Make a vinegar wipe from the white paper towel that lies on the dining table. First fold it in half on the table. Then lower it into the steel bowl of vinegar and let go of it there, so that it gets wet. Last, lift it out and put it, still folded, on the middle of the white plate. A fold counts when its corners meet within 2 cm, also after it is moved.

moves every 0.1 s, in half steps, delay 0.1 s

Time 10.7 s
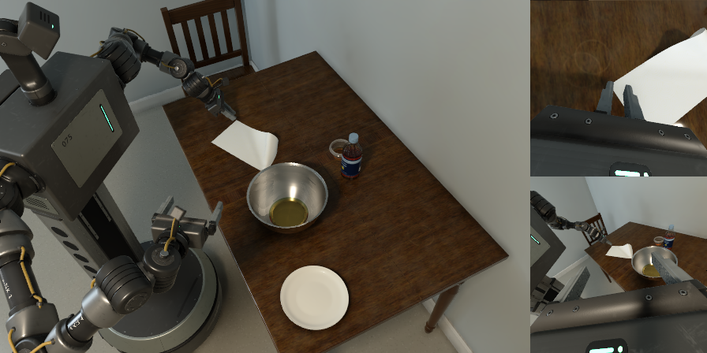C551 R440708404518530594598502481110e374713318 L443808581554584505510500400019e348731601

L506528500e493546468
L503522499e493534475
L500514500e495520484
hold
L498506499499500502492
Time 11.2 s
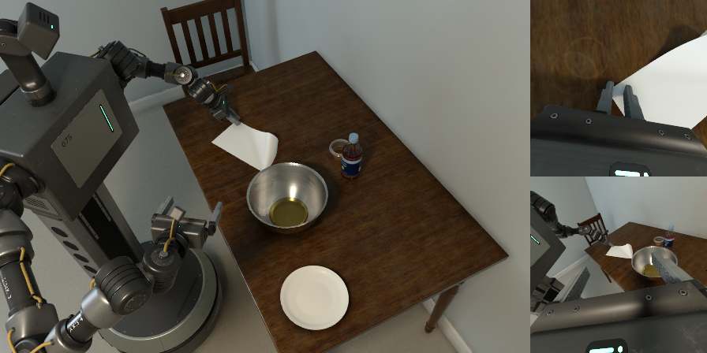C551 R440708404518530594598502481110e374713318 L446814581555584505510500400019e347743593

hold
hold
hold
hold
hold
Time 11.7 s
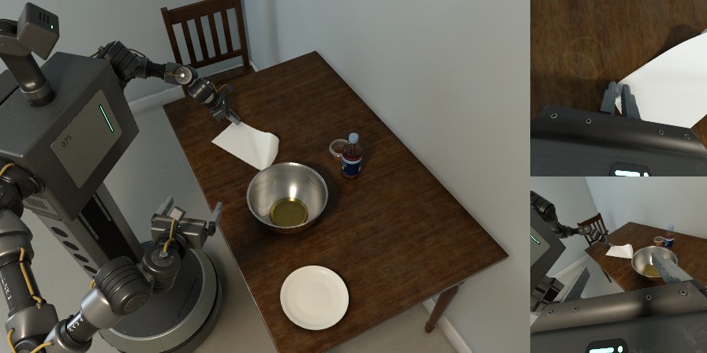C551 R440708404518530594598502481110e374713318 L446814581554584505510500400011e347743593

L497506501502500501496
hold
L497506501499500502504
hold
L499506502499500502495
